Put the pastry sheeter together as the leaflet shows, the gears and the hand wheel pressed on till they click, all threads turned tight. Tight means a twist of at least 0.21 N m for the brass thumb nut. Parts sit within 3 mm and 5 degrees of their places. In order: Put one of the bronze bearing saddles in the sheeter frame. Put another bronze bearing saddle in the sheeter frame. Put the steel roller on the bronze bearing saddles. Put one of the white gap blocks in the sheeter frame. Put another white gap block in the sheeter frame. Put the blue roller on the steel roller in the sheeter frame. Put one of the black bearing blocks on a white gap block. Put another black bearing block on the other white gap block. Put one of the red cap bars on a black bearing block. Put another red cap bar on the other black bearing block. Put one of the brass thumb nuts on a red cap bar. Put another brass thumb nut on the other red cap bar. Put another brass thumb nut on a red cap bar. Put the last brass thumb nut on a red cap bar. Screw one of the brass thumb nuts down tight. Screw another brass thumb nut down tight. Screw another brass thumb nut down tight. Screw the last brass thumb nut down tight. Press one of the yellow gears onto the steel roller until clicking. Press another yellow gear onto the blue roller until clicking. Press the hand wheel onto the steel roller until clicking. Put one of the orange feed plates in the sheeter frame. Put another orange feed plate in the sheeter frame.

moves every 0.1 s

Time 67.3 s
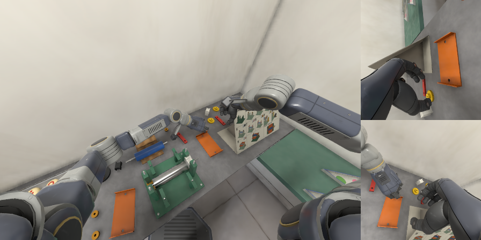C548 R548597340500600500484500599041t515519624i521574625m504575625r488575622l473577609e617558269 L526645363524579557408500539044t515483624i524424625m506423625r490460566l479461559e427603300 E500548

B550463501
B552462501
B552462500
B550463500
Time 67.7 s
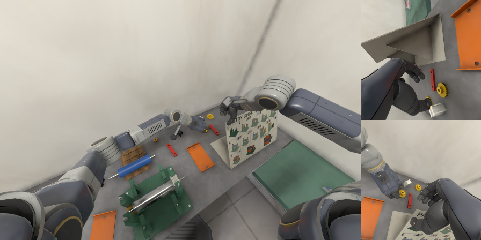C548 R548597339500600500484500599041t515519624i521574625m504575625r488575622l473577609e617558268 L526645363524579557408499539044t515483624i524424625m506423625r490460566l479461559e426603299 E500548

B547465500
B542468500
L498498497 B535473500
B528479500
